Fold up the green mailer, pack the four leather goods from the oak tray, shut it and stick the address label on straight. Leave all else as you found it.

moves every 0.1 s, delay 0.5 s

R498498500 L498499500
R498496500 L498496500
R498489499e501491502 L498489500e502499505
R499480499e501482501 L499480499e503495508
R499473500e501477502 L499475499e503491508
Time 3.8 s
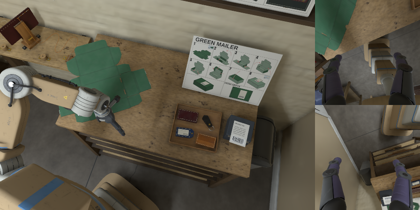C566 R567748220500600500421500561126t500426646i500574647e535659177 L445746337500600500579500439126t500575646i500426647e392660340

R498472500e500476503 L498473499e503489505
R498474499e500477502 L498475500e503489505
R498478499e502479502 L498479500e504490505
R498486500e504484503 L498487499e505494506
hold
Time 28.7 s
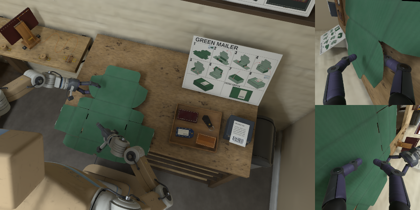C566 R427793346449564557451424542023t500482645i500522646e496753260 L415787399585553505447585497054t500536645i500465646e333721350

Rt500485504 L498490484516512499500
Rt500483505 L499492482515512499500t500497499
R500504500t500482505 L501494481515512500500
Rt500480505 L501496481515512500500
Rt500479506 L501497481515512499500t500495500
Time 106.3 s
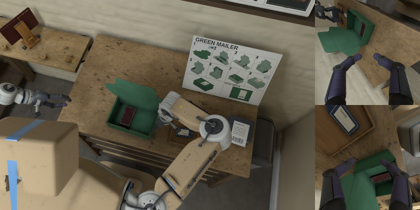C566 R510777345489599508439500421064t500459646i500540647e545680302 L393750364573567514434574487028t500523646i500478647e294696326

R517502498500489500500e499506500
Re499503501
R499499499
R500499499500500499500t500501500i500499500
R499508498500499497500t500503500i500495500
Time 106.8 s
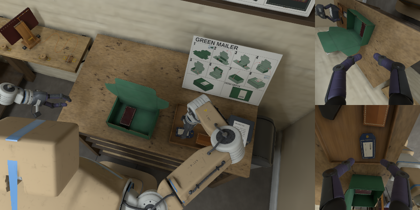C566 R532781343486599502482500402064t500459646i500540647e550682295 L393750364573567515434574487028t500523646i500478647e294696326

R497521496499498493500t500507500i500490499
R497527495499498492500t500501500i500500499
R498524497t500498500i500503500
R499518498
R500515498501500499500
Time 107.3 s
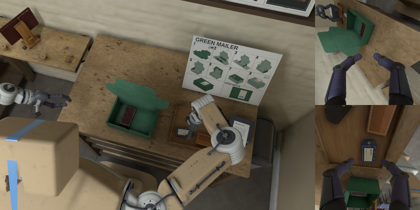C566 R533783343487599502486500401062t500460646i500539647e550683296 L393750364573567515434574487028t500523646i500478647e294696326

R501510498
Ri500501500
R500501499
hold
Rt500501500i500499501
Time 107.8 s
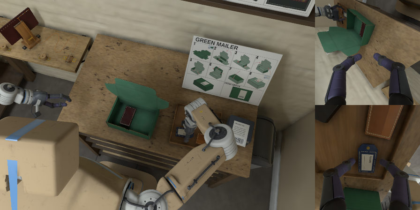C566 R532795341495600500487500401060t500461646i500538646e547690300 L393750364573567515434574487028t500523646i500478647e294696326

Rt500505500i500495500
hold
Rt500505500
Rt500505500i500495500
Rt500505500
Rt500505500i500495501
Rt500505500
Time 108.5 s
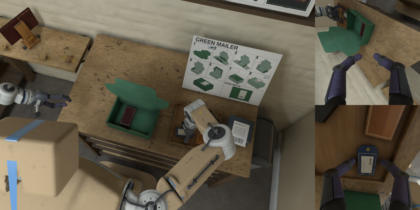C566 R532795342495600500487500401059t500463646i500538646e546690300 L393750364573567515434574487028t500523646i500478647e294696327

Rt500505500
Rt500505500i500495500
Rt500505500i500499500
Rt500503499i500495499
Rt500505499i500491499
hold
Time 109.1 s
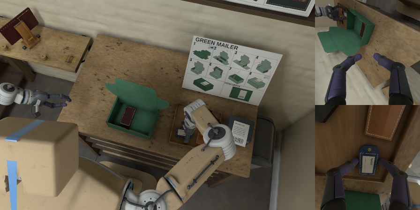C566 R532795342495600501487500401048t500470646i500535647e547690300 L393750364573567515434574487028t500523646i500478647e294696327

hold
Rt500505499
hold
R500500498
R500499498
R500497498
R500494498
R500488499
R500483499
R500477499
R500472499
R500477499
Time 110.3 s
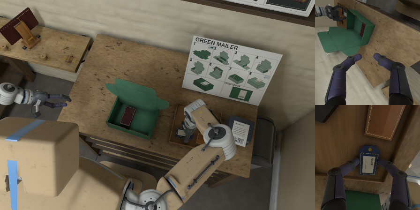C566 R532795341495600501487500401045t500472646i500534647e547689300 L393750364573567514434574487028t500523646i500478647e294696326

hold
R500497499
hold
hold
hold
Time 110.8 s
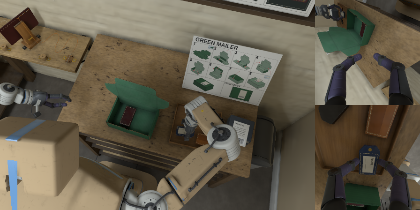C566 R532784342495600501487501401045t500472646i500534647e549683297 L393750364573567515434574487028t500523646i500478647e294696326

hold
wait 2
R478490500500513501500
R458482502501527501500
R448478504502533500500e486494514
R448480505501534501500e482495518
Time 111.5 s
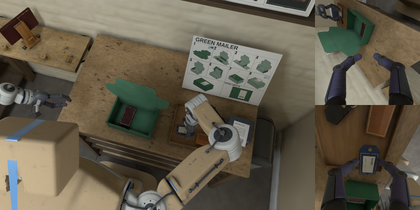C566 R532783342495600501487500401045t500472646i500534647e549683297 L393750364573567515434574487028t500523646i500478647e294696326

R450484507501533502500e480498520
R450488510502534502500e474502523
R450493513502534501500e467503527
R451498515501534501500
R452500517502534502500
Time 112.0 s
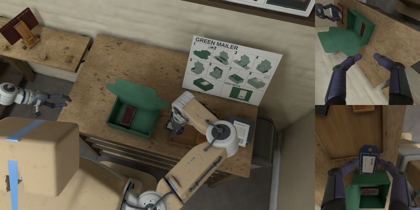C566 R511775344495600505443502418045t500472646i500534647e545681302 L393750364573567515434574487028t500523646i500478647e294696326

R452502517502535502500
R453502517502534501500
R454502517502533501500e447502519
R454502517502533501500e444502514
R457503516502531501500e445506510 Le501499502
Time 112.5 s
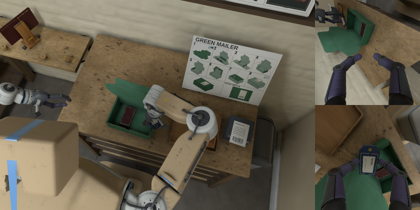C566 R485774353498599510406502465045t500472646i500534647e528683315 L393750364573567515434574487028t500523646i500478647e294696327

R467511512502524501500
R479520508502516501500
R491531503
R498532500
R501526498501500500500
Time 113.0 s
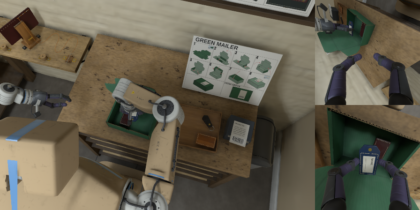C566 R462776363504599512402501522045t500472646i500534647e501686324 L393750364573567515434574487028t500523646i500478647e294696327

R501517498
R501507498
R501502498
hold
hold
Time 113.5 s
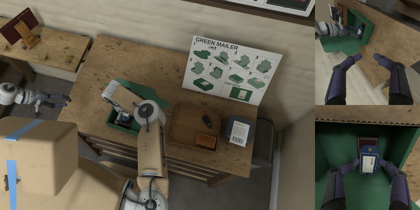C566 R458789365505599512405501532045t500472646i500534647e490696324 L393750364573567515434574487028t500523646i500478647e295695327

hold
hold
hold
R502498498
hold
hold
